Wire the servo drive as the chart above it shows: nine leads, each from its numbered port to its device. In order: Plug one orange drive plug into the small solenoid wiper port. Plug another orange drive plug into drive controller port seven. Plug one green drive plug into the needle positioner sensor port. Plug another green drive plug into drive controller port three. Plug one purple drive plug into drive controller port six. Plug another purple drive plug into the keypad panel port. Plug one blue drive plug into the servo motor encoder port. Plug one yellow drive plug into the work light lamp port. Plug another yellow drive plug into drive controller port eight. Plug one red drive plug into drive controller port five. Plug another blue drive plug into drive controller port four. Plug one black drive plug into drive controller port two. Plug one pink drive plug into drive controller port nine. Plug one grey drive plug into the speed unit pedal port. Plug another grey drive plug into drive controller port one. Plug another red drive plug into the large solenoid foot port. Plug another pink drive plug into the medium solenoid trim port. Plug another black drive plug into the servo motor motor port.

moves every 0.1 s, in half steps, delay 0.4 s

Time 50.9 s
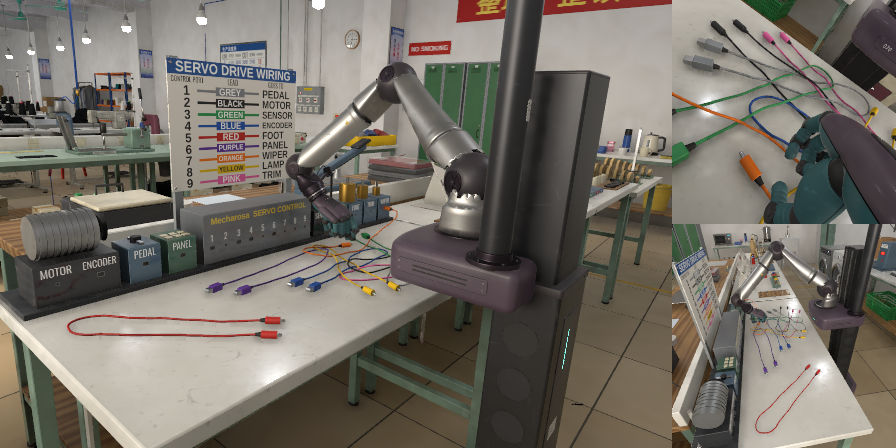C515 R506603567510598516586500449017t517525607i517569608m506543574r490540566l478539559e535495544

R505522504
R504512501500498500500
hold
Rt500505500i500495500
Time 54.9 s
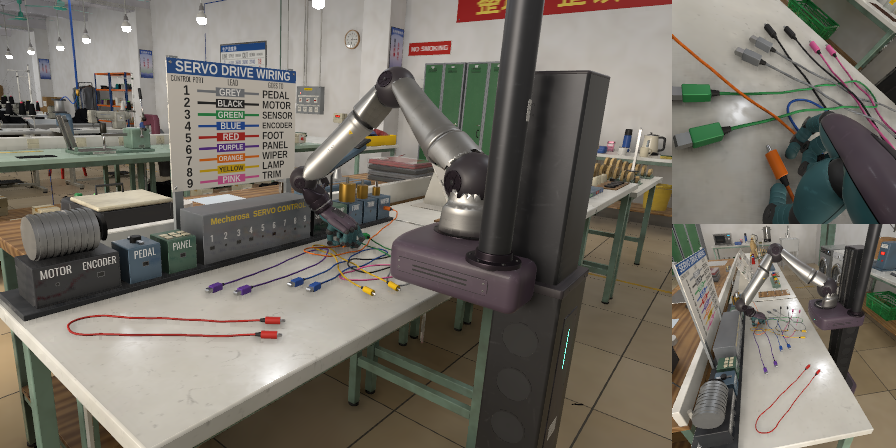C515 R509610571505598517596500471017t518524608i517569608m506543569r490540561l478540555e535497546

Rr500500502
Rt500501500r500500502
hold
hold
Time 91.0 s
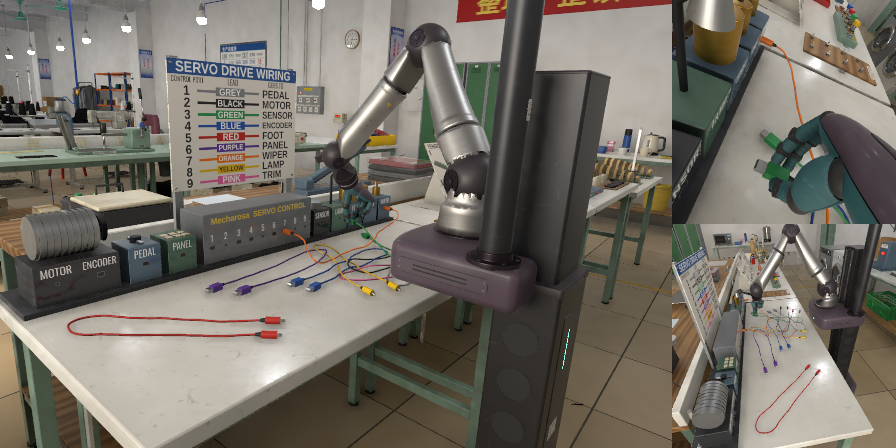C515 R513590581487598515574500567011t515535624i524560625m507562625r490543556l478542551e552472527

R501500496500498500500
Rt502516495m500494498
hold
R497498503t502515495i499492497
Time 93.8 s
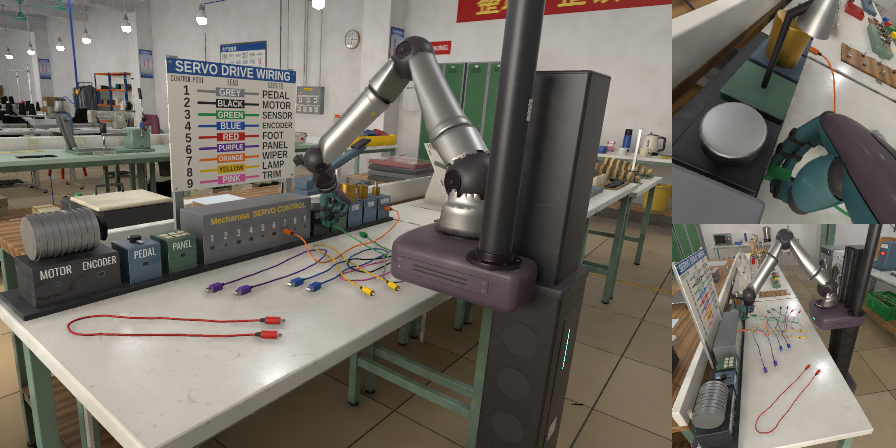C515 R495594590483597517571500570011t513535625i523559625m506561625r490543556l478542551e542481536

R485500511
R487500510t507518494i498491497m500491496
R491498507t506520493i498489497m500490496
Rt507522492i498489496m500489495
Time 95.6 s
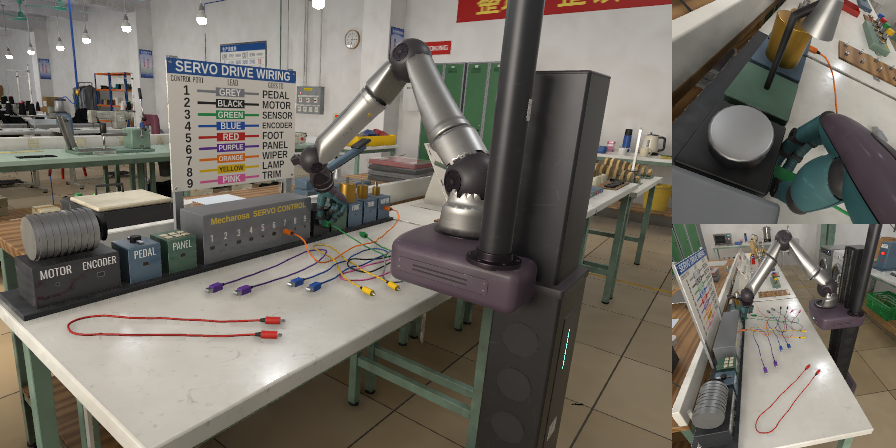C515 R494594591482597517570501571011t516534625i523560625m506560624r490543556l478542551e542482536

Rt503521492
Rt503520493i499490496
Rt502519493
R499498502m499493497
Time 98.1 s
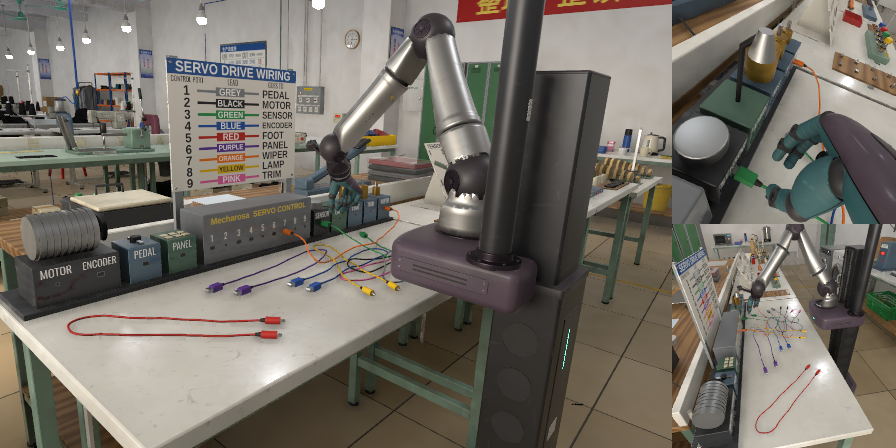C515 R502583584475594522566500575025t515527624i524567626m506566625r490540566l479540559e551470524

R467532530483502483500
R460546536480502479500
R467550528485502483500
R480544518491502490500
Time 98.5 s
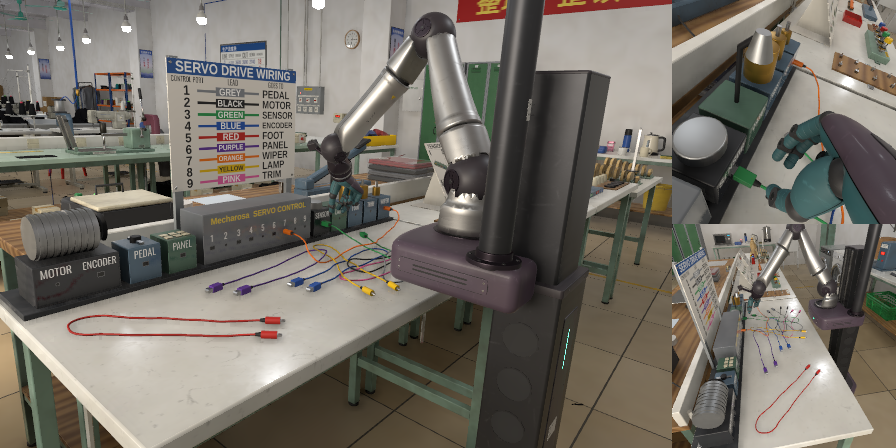C515 R502583584475594523566500575025t515527624i524567626m506566625r490540566l478539559e552470524

R490536509
R497524503
hold
hold
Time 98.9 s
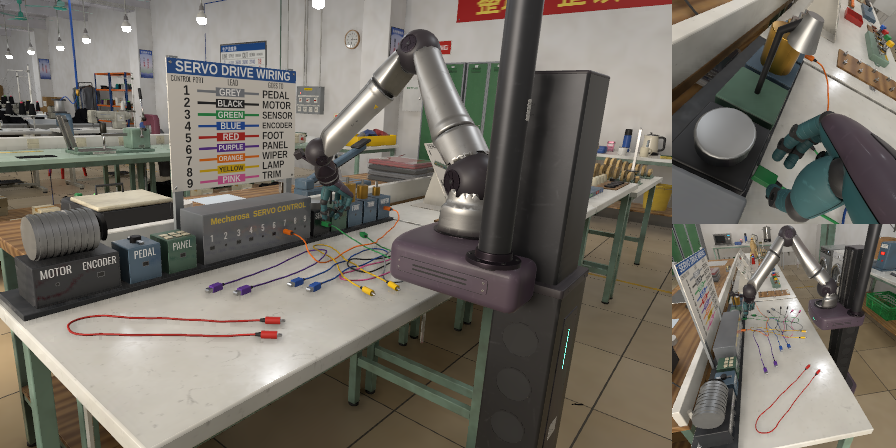C515 R496591589486598513567500574025t515527624i524567626m506566625r490540566l478539559e544479534

Rt500505500i500494499m500496500
hold
Ri500494500m500496501
Rt500504500i500496500m500496500
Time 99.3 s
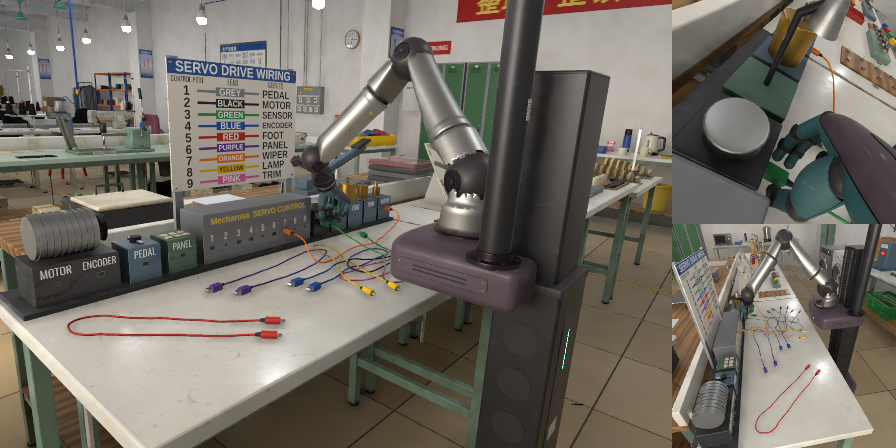C515 R495594589486598513567500574025t515527624i524567626m506566625r490540566l478539559e543481536

R502498501t500499500i500498500m500495500
Rt500499500i499501500m500495500
Rt501509498i499495499m500497499r500500499
Rt503526491i498488496m500492495r500500497l501501498
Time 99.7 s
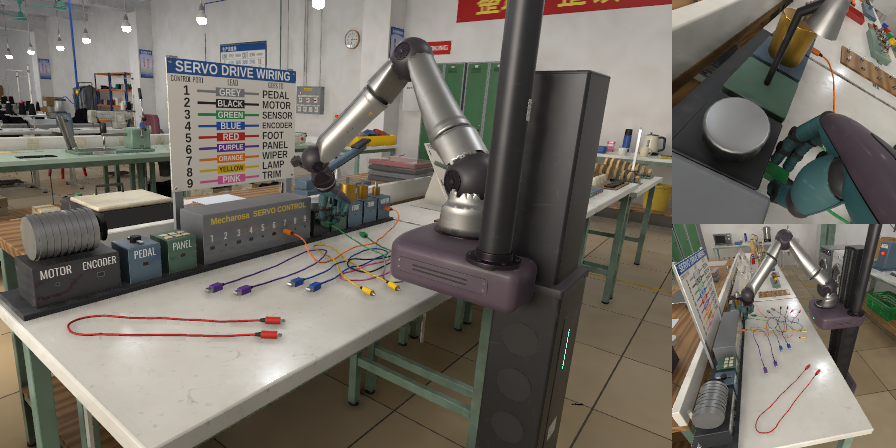C515 R495594589486598513567500574015t515531625i524561626m506562625r490540566l478539559e543481536

Rt505538481i497481492m499486491
Rt505538481i496481492m499484491r500500497l501501497
Rt505535482m499483491r500500497
Rt505534483r500500497l500500498
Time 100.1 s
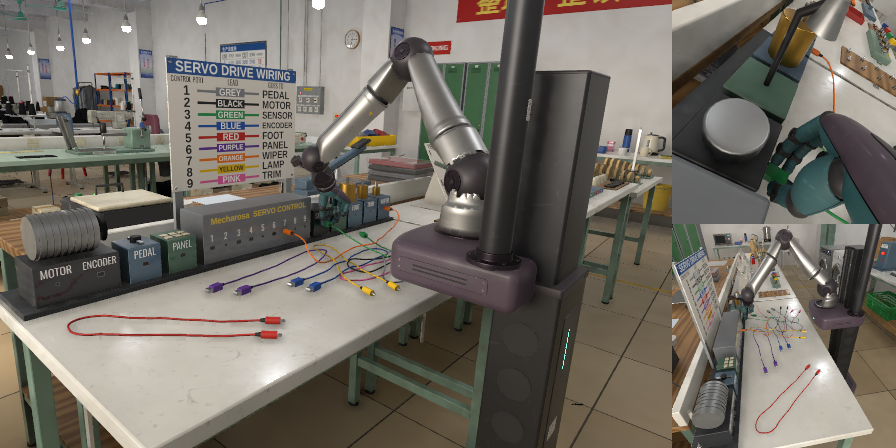C515 R495594589486598513567500574011t515533624i524559625m506559625r490540565l479539559e543481536

Rt505533484m499484492r500500497l500500498
Rt505531486i498482493r500500497l500500498
Rt505530487i499483493m500485493l500501498
Rt505529487m501486493r500501497l500501498
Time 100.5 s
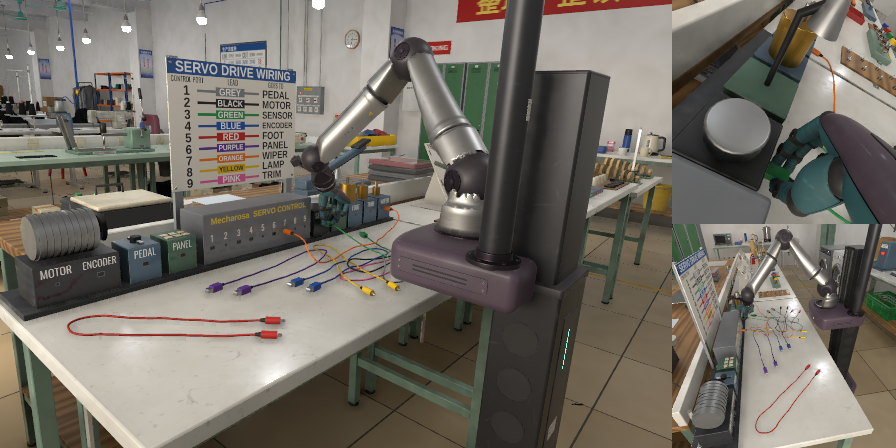C515 R495594589486598513567500574010t514535624i522559625m506559625r490540562l479540556e543481536

Rt505528488i498484494l500501498
Rt504527489i497485494m500487494l500501498
Rt504526489r500501499
R500498500500504500500m500488494
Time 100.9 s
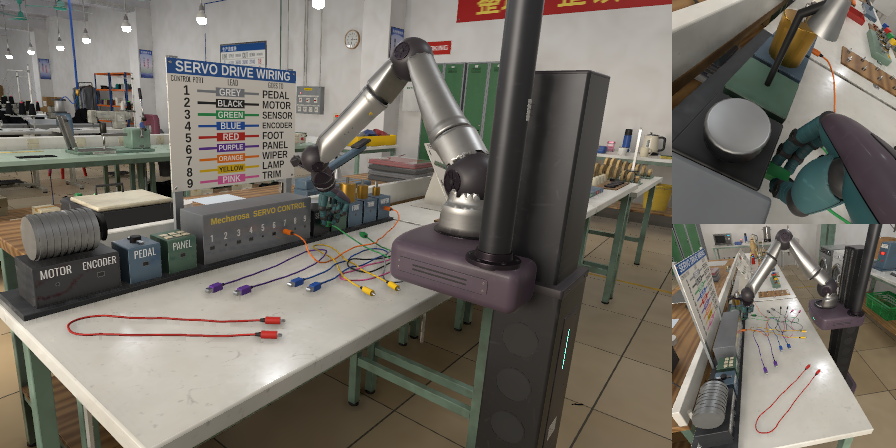C515 R495594589486598513567500574010t514534624i524559625m505559625r490540558l478541553e543481536

R496500500500514500500t504525490i498486495r500502499
R490500503500522500500
R488500504500526500500
R484500507500522500500
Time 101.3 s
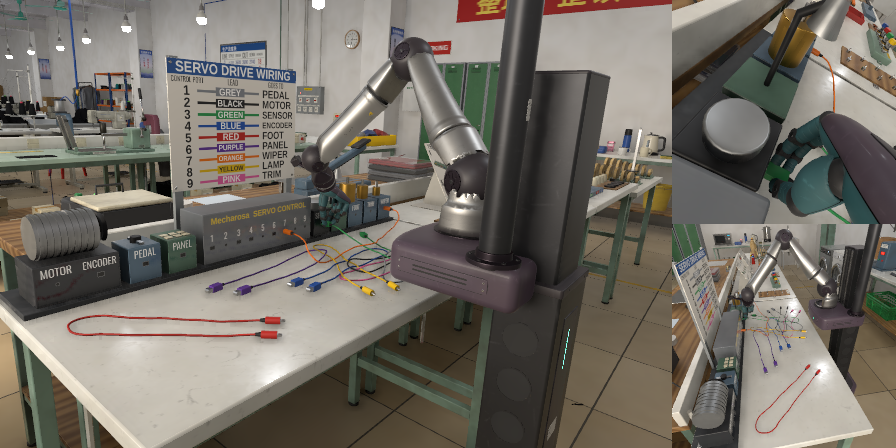C515 R495594589486598513567500574010t514534624i523559625m506559625r490541557l478542551e543481536

R484498509502518501500t507525490r499501500
R484498509501512503500
R482498512501508503500m499486494
R485500511t511524491
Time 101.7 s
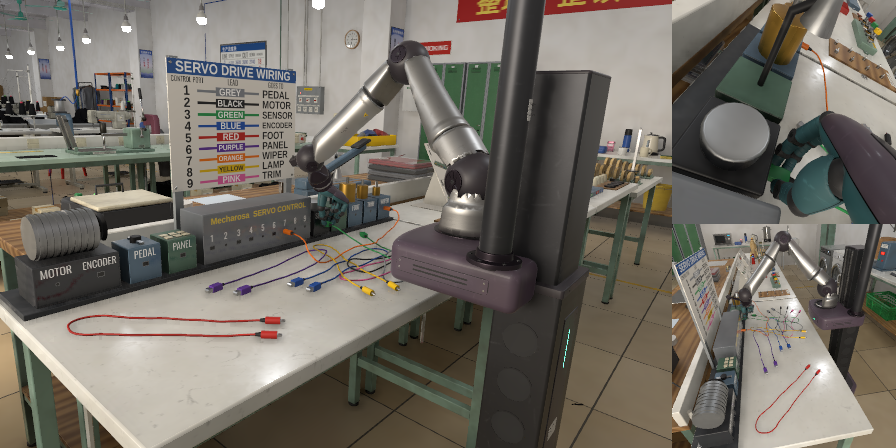C515 R495594590488598514575499566010t512534624i524558625m507560625r490543556l478542551e541483537

hold
hold
R490500504t513524491m498485493
hold
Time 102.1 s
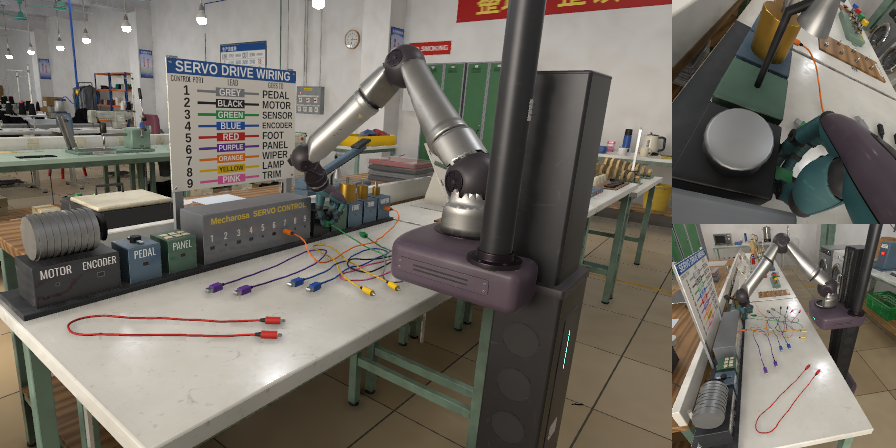C515 R494594591490598515580499560010t509535623i524558625m507561625r490543556l478542551e538486538

hold
R495500502501490503500t515524491
R501500498501480503500
R505500498501474503500
R509500495499472502500
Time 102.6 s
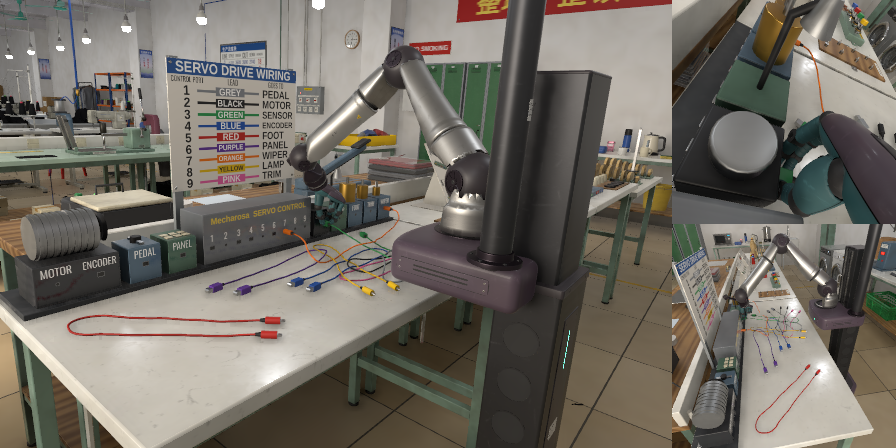C515 R493594591490598515580499559010t510535623i524558625m506561625r490543556l478542551e538486538

R506500496500480500500
Rt511526489m500488494
hold
Rt509525490
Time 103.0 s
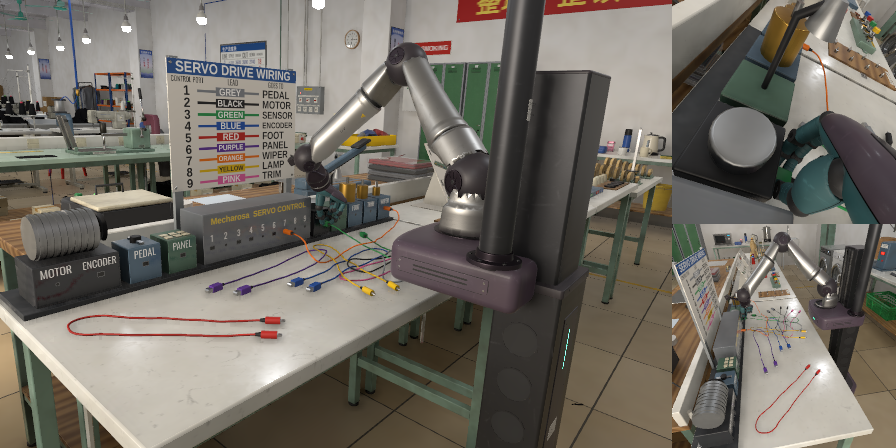C515 R494594591487598514573500569010t513533624i524558625m506559625r490543556l478542551e541483537

hold
hold
hold
R500498500t507519493i498490496m499492496
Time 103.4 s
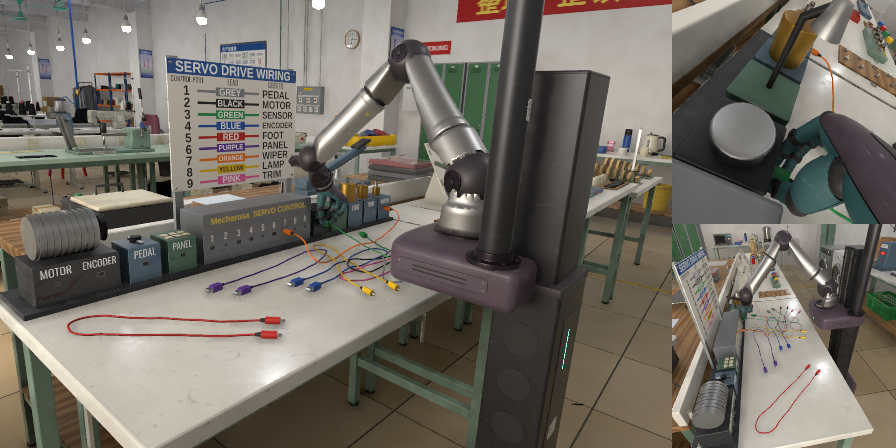C515 R494594590487598514569499572010t516533624i524559626m507559625r490543556l478542551e542482536

Rt502507498i499496499m500497499
Rt500499500i500501500m500501500
R500500500t500497500i500503500m500503500
R500500500t500495500i500505500m500505500
Rt500494500i500508500m500507500r500498503l500498504
Rt500497500i499507499m500504500r500499503l500499503
Ri499505499r500498506l501498506
R503496499r500499503
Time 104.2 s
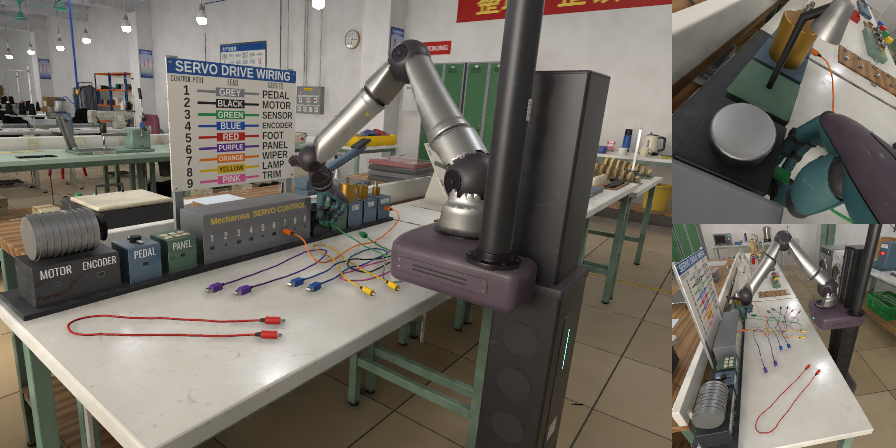C515 R494594590487598513569499572017t515530624i524562626m507562625r490543556l478542551e541483536

R505482498i500499500l500500503
R510466491501500503500r500500502l500500502
R523452479506498507500i500498501
R539448468512494513500r500500502
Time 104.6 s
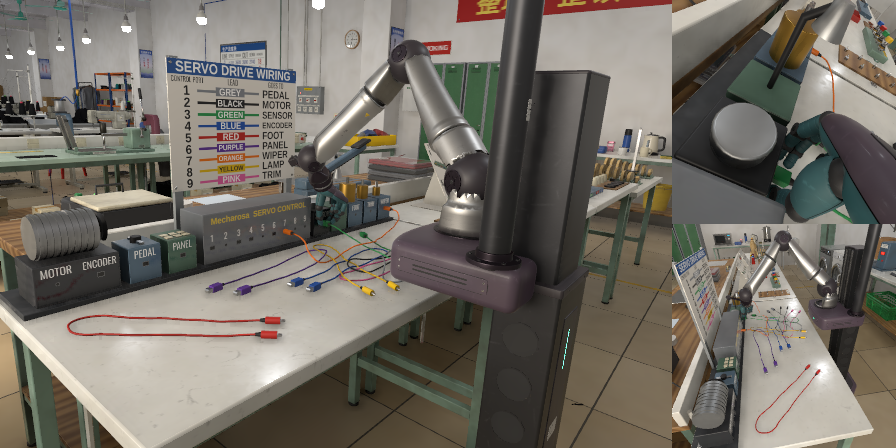C515 R494594591487598513569499572026t515527624i523569625m507566625r490541562l478539557e541483536

R548454461517492517500r500500502l501500501
R548462461516492519500
R535476471512494513500r500500502
hold
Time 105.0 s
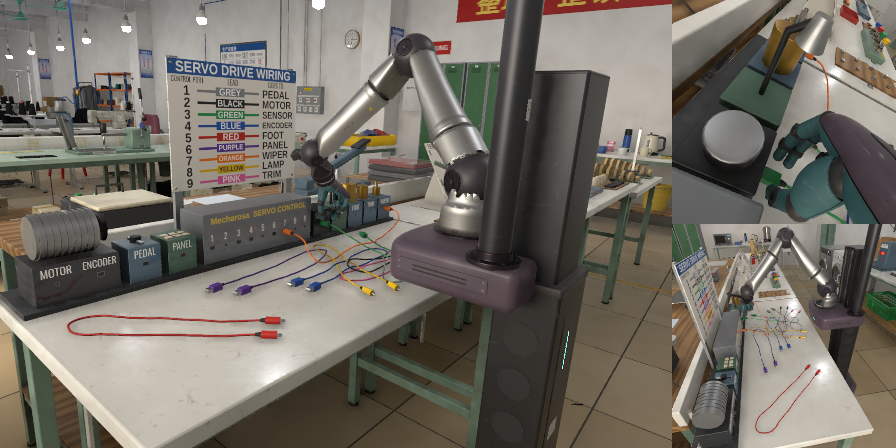C515 R497588588484597516568500573025t515527624i523567626m507566625r490541564l478539559e546477532

hold
hold
hold
R523508507500510500500
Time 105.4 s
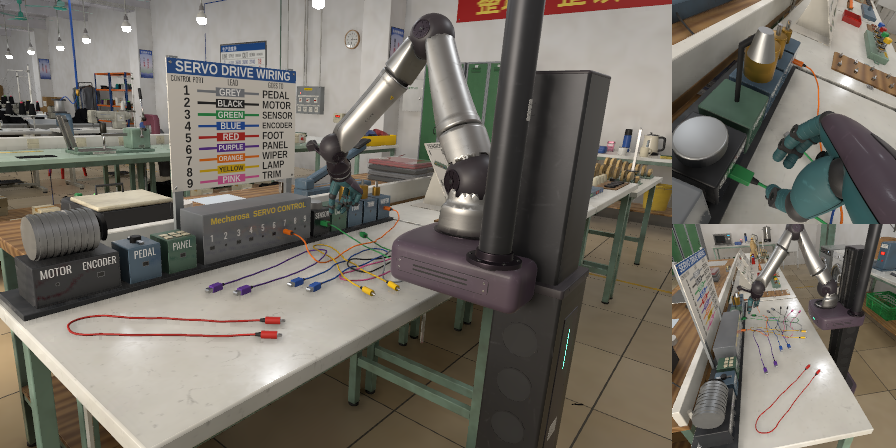C515 R502583583475594523566500575025t515527624i523567626m507566625r490541566l479539560e551470524

R547516517501522503500e506510517
R576524530501536503500
R595528538503544503500
R602536541504548501500
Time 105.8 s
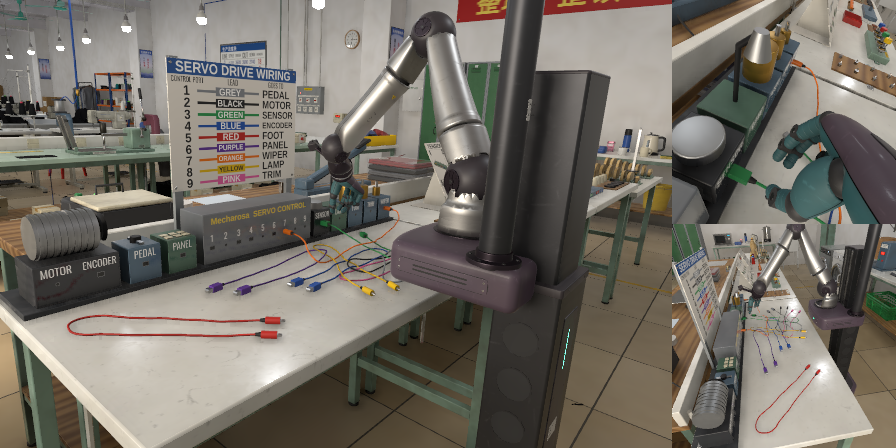C515 R503583583475594523566499575025t515527624i523567626m507566625r490541566l479539560e552469523

R598542539504546501500
R580548532504538501500
R559546524502528501500
R536532512502516501500
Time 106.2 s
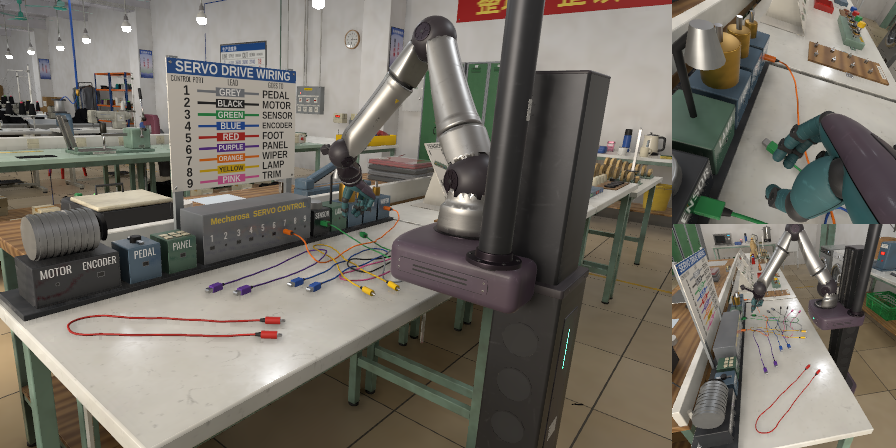C515 R517588590479593529581500558025t515527624i523567626m507566625r490541566l479539560e553472528

hold
R506504500
R503502499500502500500
hold
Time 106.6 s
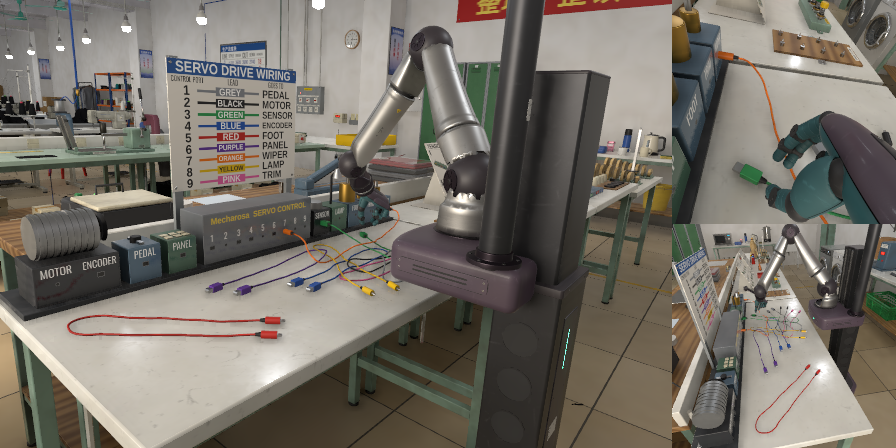C515 R527595594484593534590500543025t515527624i523567626m507566625r490541566l479539560e553475532

hold
R490512513500504500500
R482524529500506500500
R477534536500506500500
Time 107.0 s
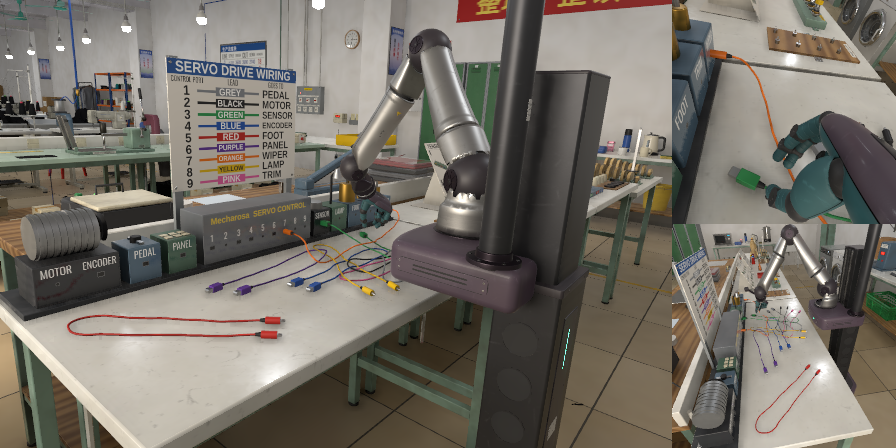C515 R529596595485593534591500541025t515527624i523567626m507566625r490541566l479539560e552477534

R481536531500506500500
R488534519
R494530510
R498520506
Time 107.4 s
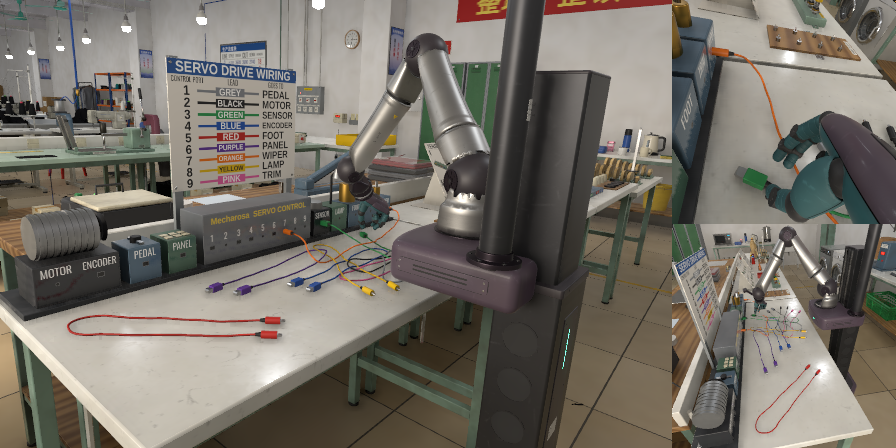C515 R527599597485593534592500539025t515527624i523567626m507566625r490541566l479539560e551479536

hold
hold
R501500498t500505500i500494500m500496501
hold
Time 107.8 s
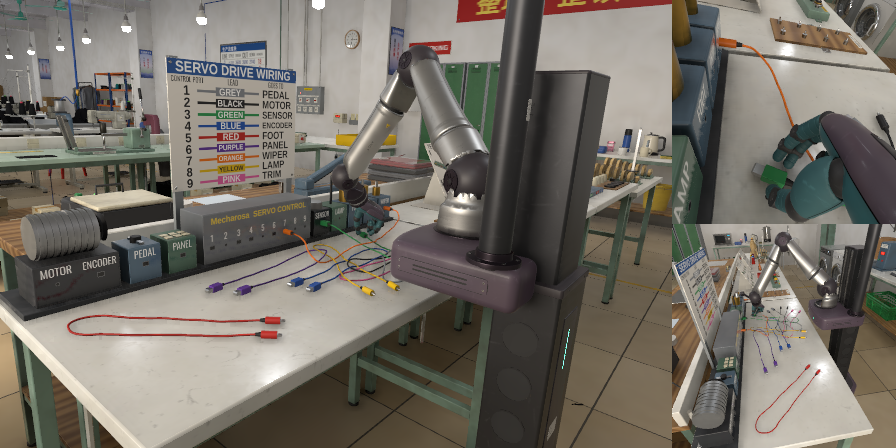C515 R525604601486593535593500537025t515527624i523567626m507566625r490541566l479539560e548485541

Rt500505500i500494499m500495500
Rt500504500i500494500m499494500
Rt500504500m499494500
R501502498t500501500i500499500m500497500
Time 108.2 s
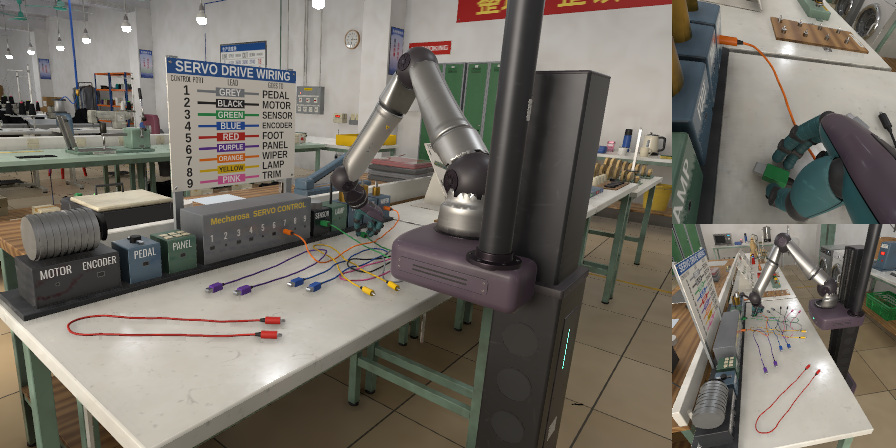C515 R525605601486593535593500537020t515529624i523564626m507565625r490541566l479539560e547486542

Rt501516495i499493497m500494497r500500499l500500499
Rt503529488i498487494m499488493r500500497l500500497
Rt504532485i497485493m499486492l501500497
Rt504531486i497484493r500500497
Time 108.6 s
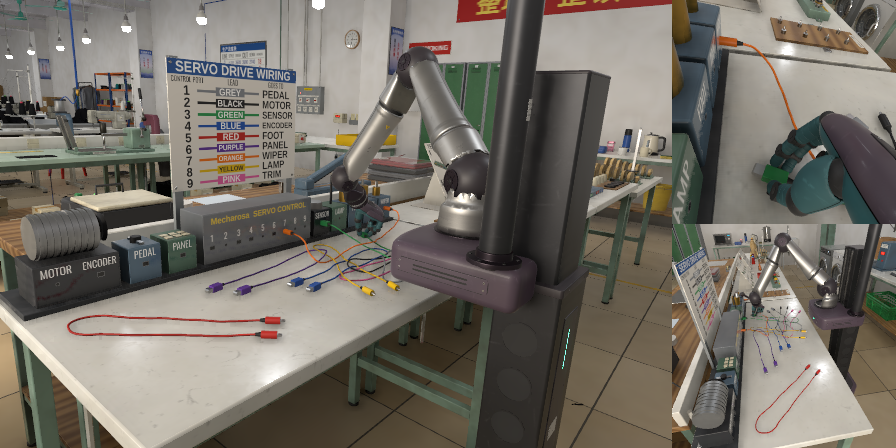C515 R525605601486593535593499537013t515531625i524559626m506560626r490541566l479539560e547485542

Rm499485493r500500497l501501498
Rt504531486i497483493l501500498
Rr500500497l500500498
Rt503530487i497484494l500500498
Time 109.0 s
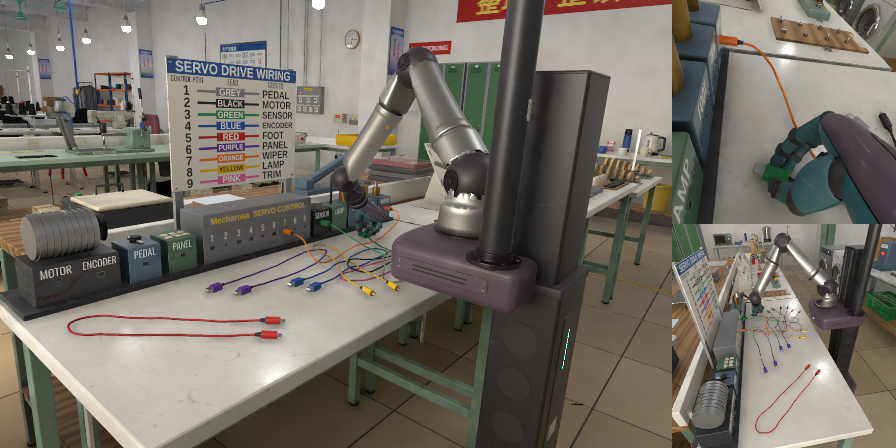C515 R524605601486593535593500537010t515534624i524559625m507560625r490541563l479539557e547486542

Rt503529488m498486494r500501497l500500498
Rt503528488i497485494l500501498
Rt503527489m498487494r500501498l500501498
Rt503526489i496486494r500501498
R501490498t503525490i497487495m499488495l500501499
R500468496r500501499
